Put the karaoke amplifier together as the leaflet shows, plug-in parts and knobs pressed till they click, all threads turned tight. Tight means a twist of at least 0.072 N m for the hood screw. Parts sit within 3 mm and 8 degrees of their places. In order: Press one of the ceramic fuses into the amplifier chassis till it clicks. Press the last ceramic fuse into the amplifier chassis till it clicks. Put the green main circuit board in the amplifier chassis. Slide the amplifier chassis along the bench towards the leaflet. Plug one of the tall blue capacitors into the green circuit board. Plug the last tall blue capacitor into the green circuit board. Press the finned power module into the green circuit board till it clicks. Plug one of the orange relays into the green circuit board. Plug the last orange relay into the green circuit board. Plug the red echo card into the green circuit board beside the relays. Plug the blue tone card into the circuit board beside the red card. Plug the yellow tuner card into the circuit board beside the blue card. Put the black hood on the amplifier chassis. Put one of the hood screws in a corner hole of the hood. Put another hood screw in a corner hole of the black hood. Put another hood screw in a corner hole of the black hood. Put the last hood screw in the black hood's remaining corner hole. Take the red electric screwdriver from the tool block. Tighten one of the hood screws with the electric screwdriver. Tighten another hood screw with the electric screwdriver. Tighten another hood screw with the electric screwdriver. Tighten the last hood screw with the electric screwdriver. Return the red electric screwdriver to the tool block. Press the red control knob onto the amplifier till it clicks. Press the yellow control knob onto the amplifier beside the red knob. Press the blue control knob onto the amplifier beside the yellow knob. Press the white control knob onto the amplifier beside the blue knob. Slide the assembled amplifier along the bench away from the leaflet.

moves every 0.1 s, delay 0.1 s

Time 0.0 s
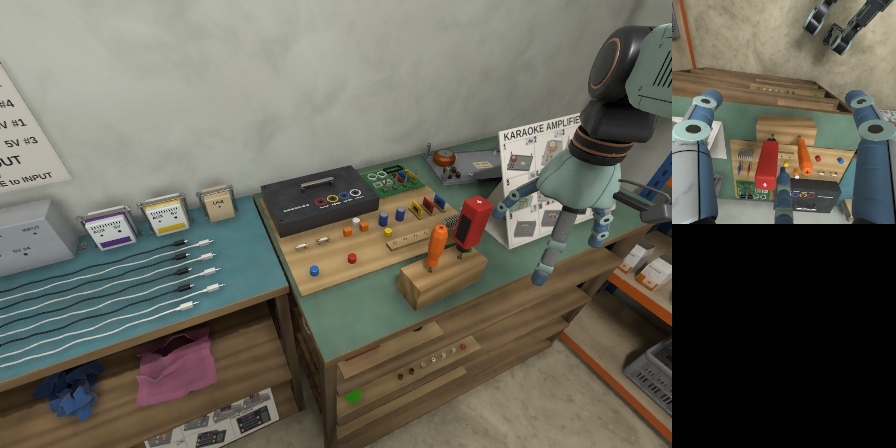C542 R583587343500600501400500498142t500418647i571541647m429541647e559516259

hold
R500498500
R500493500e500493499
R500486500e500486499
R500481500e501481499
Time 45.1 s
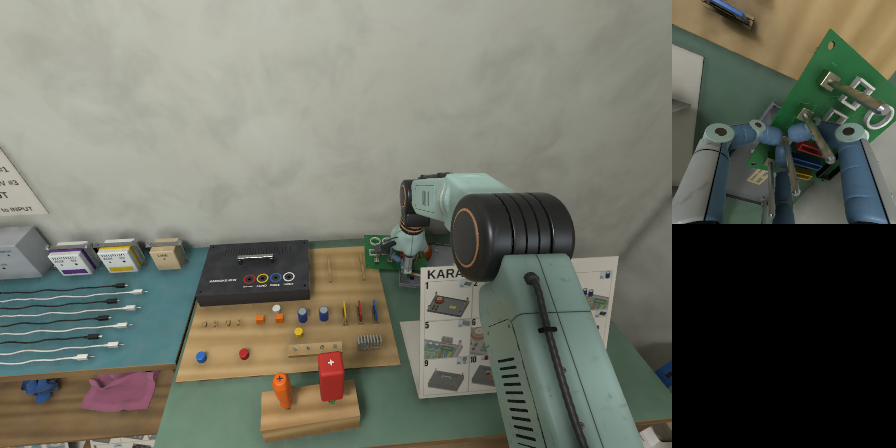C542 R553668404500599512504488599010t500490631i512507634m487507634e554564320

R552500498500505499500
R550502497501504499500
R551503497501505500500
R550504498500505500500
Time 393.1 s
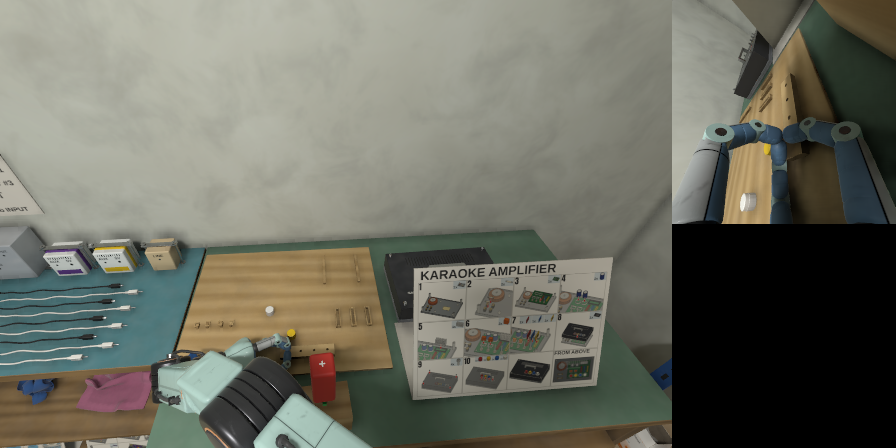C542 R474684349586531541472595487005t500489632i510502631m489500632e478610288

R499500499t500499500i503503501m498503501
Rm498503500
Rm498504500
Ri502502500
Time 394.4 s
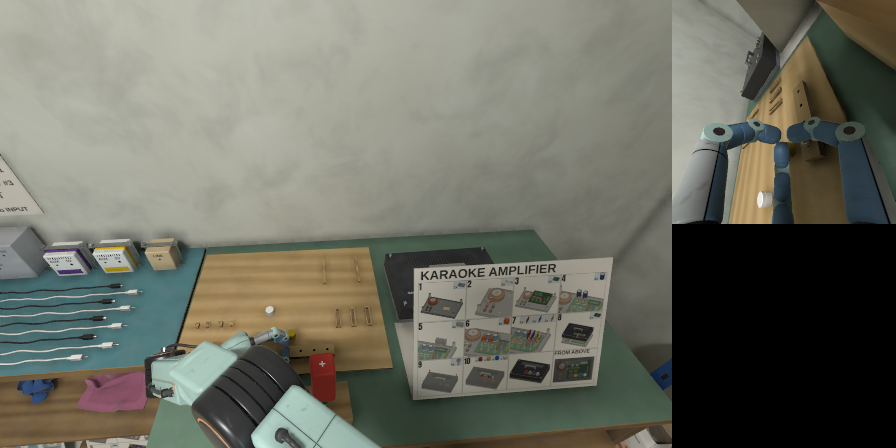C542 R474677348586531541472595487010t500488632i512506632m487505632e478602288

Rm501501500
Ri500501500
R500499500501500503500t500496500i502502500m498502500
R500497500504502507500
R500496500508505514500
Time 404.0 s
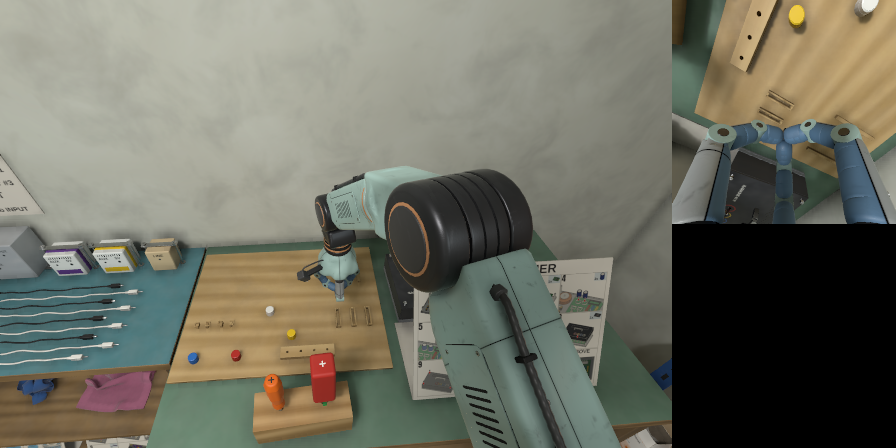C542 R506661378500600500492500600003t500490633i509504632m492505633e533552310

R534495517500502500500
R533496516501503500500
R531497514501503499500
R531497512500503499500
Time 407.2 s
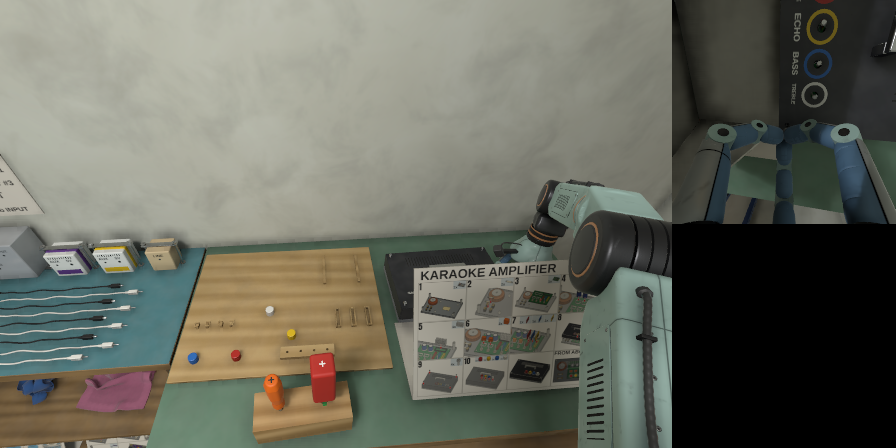C542 R614666381489598486539517591003t500490633i508504633m492505633e588571316

R500500500501500500500
hold
hold
R501503500
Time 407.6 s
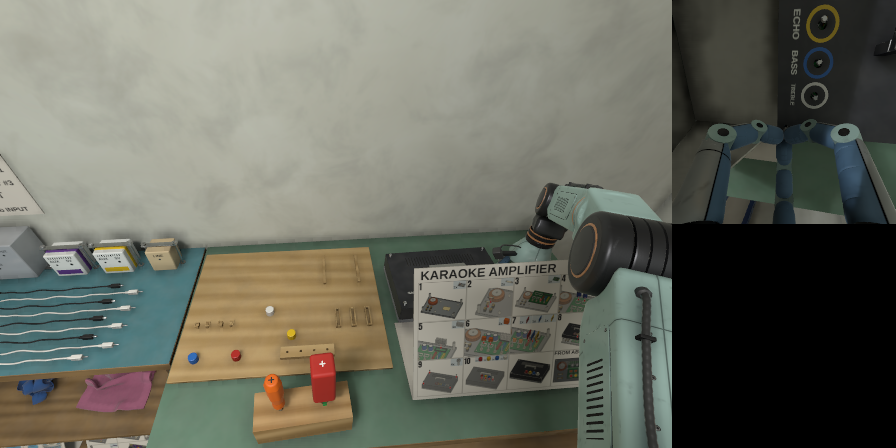C542 R614666381489599487539516591003t500490633i508504633m492505633e588571316

R502505501
R502505501
R501504500
R500504500
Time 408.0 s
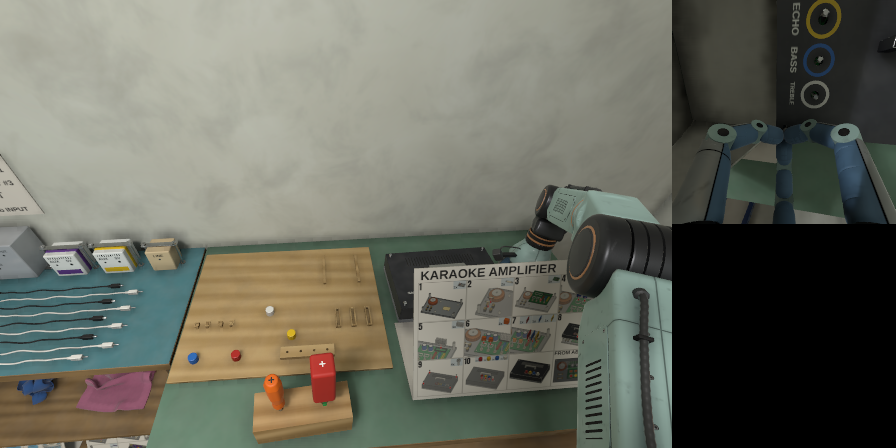C542 R614668381489599487539516591003t500490633i509504633m492505633e589572316

R500504500i497499499m504496497
R500504500
R500504500
R500503500
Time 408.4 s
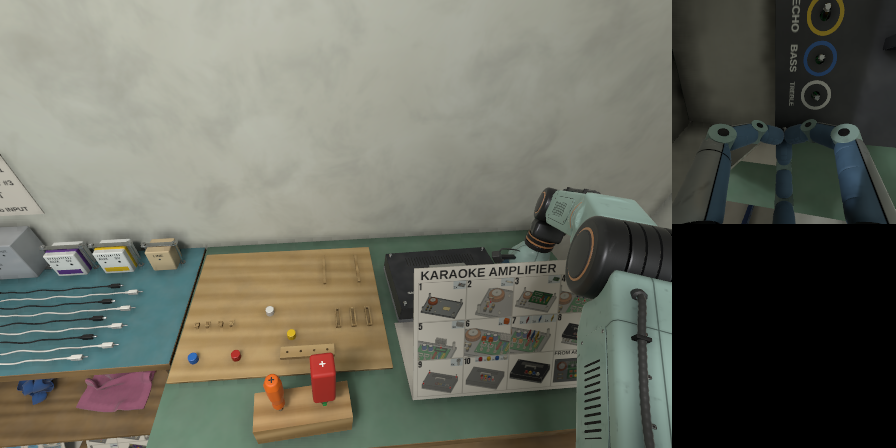C542 R614670381489599487539516591003t500491632i509505633m492505633e589573317

hold
hold
Ri497497497
hold
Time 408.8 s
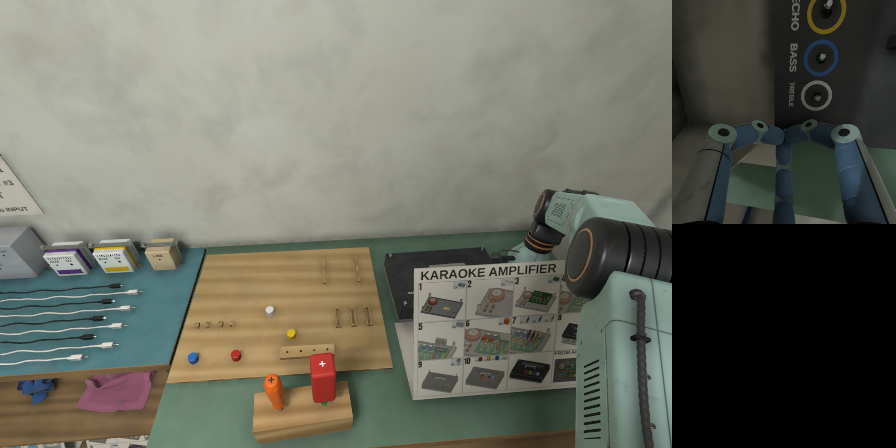C542 R614671381489599487539516591003t500491632i509505633m492505633e589573317

R500501500
R499503500t500503498i497498498m503498498
Rt500501499i499499499m501499499
R500501499t500499500i501501500m499501500
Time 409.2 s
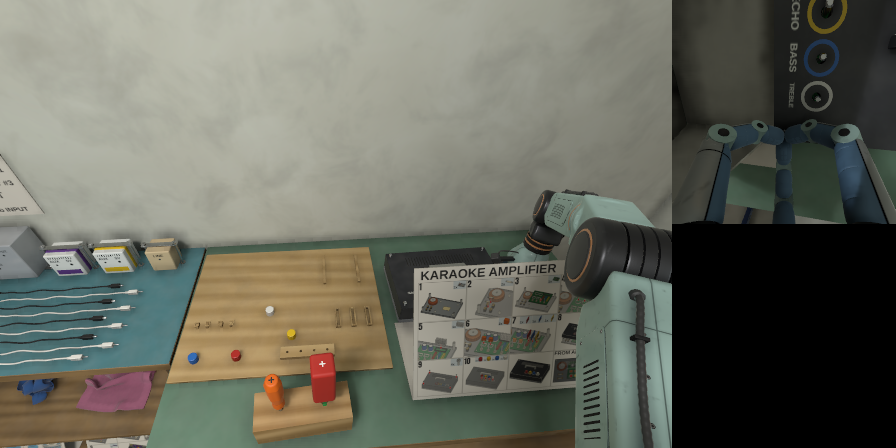C542 R614671381489599487539516591001t500492632i508504633m492504633e589574317

Rt500495500i505503500m496503500
R500500500t500492500i507504500m494504500
Rt500494500
Rt500496501i503502500
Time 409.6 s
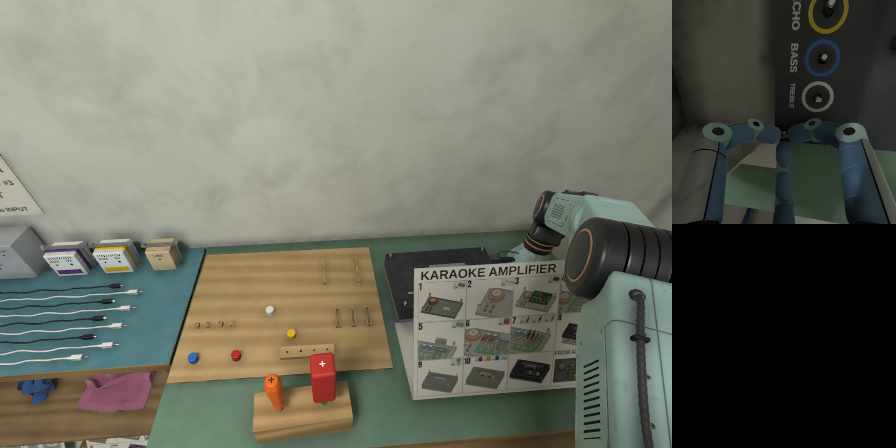C542 R614672381489599487539516591015t500484632i514508633m487508633e589574317

hold
hold
hold
R500491500
R500482500
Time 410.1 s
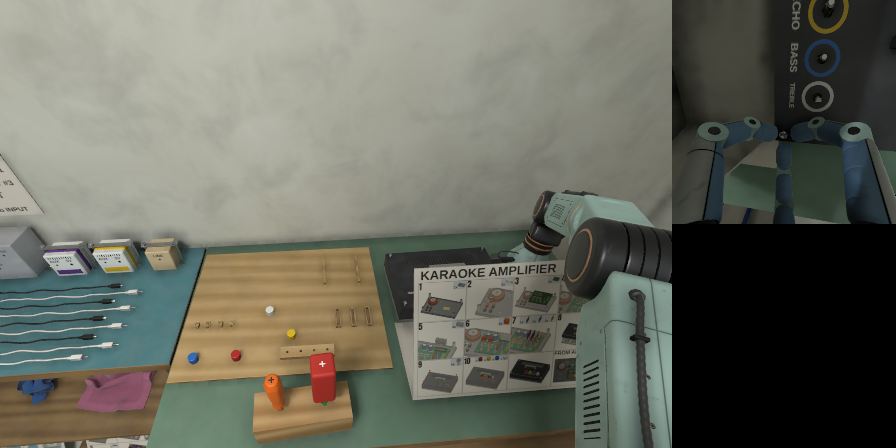C542 R614670381489599487539516591017t500483633i514509633m486508633e589573316

R500480500
R500483500
R500490500
hold
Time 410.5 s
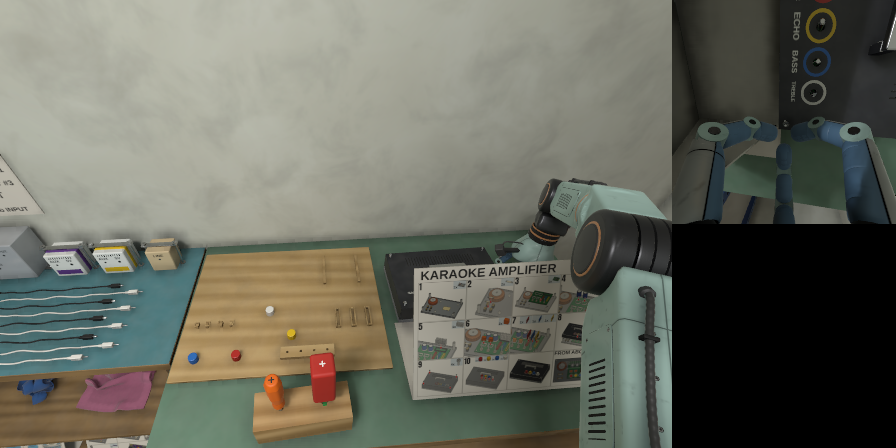C542 R614663381489599487539516591017t500483633i514509633m486508633e588569315

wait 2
Rt500492506i507504506m493504506
Rt500476514i524514515m476514515
Rt500452516i542524516m458524516
Rt500446507i543525508m456525508
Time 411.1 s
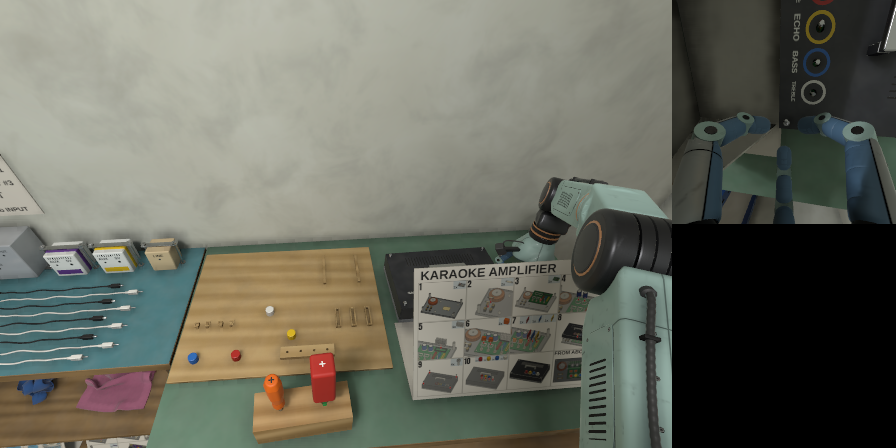C542 R614663381489599487539516591068t500458648i536521648m464521648e588569315

Rt500461499i535520499m465520499
Rt500480496
hold
hold
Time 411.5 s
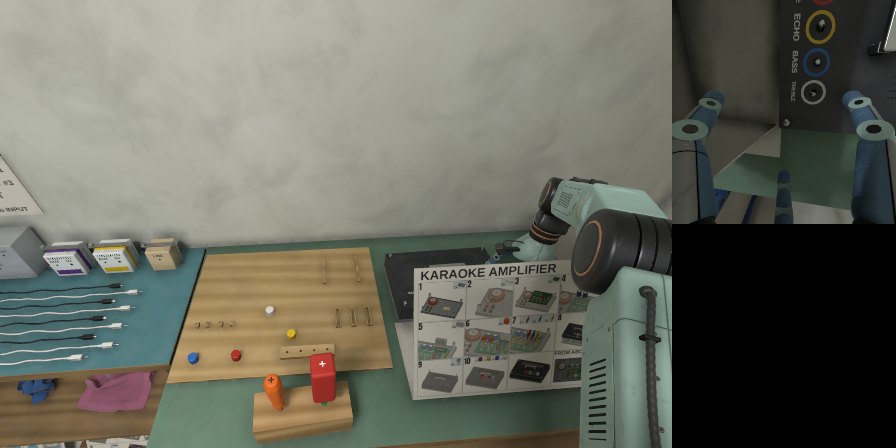C542 R614663381489599487539516591142t500418647i571541647m430541647e588569315

hold
hold
R496495509501499499500t500506501i495497500m505497500
R492490518502499499500t500513500i490494500m510494500
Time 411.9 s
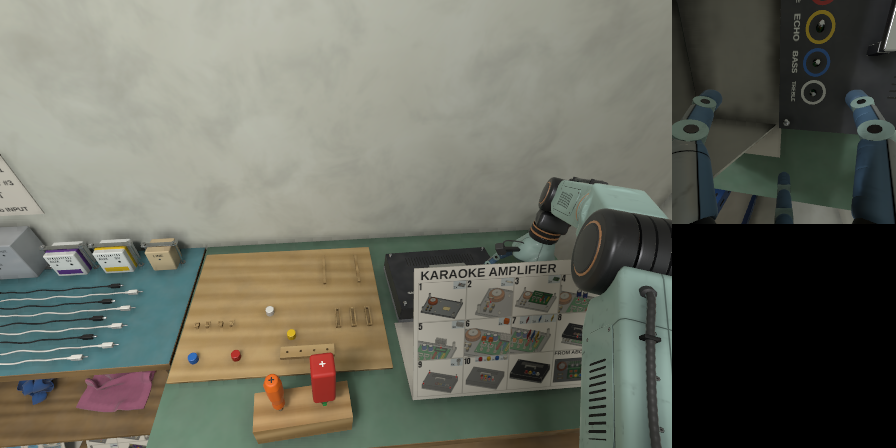C541 R613662383490599488538515591142t500419647i570540647m430540647e588570316

R489489520502499498500t500512500i490494500m510494500
R488490518502498498500t500509499i491495499m509495499
R488490515502498498500t500506500i491495500m509495500
R487490512502499499500t500505500i491495500m510495500
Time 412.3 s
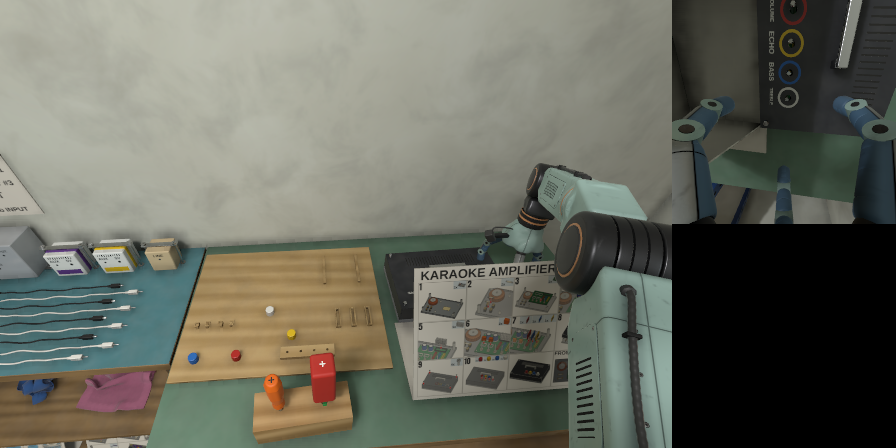C542 R608657391492599490536512592115t500433647i557533647m444532647e584572318

R486490509502499499500t500505500i490494500m510494500
R483489506503499498500t500506500i490494500m510494500
R477487505503499498500t500508500i490494500m510494500
R473484505503498498500t500508500i490494500m510494500
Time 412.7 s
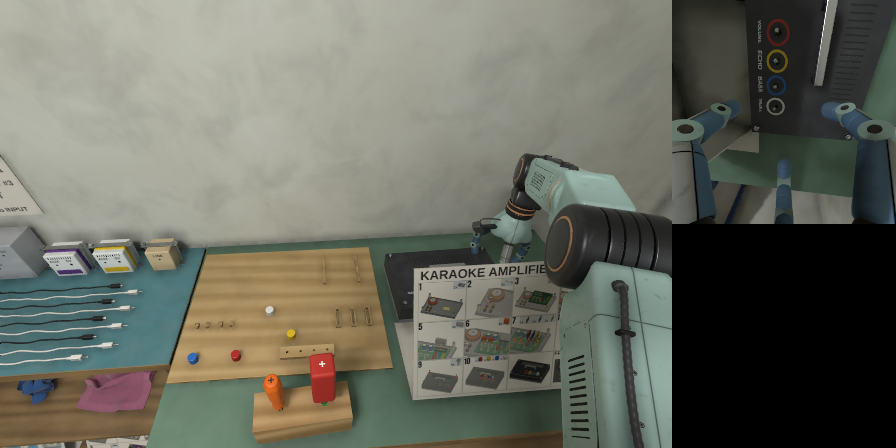C542 R600652394495600494535507593092t500441647i545526647m456526647e579567317

R470483504503498497500t500509500i490494500m510494500
R467482503503499497500t500508500i496498500m504498500
R464482502503498498500t500508500i496498500m504498500
R463483501502498499500t500511500
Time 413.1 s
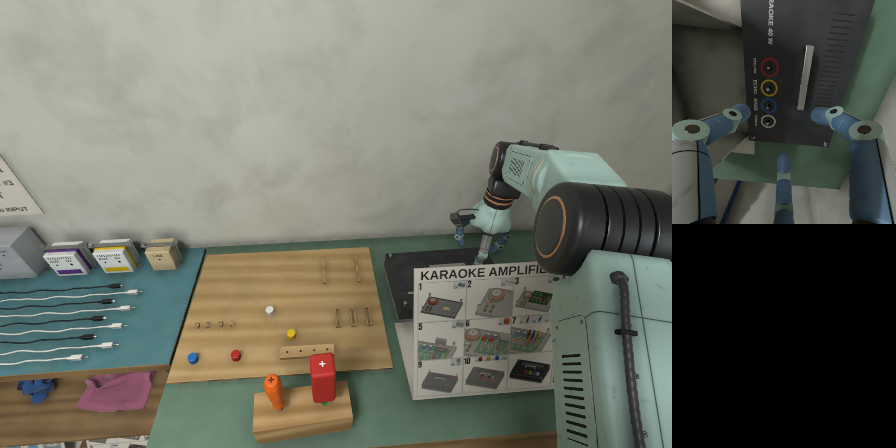C542 R586645396499600499533501594073t500451647i537521647m463521647e571557315

R462483501501498499500t500502500i494496499m506497499
R463484500t500504500i498499500m501499500
R465486499500498500500t500503499i497498499m503498499
R466488498t500508499i494496499m506496499
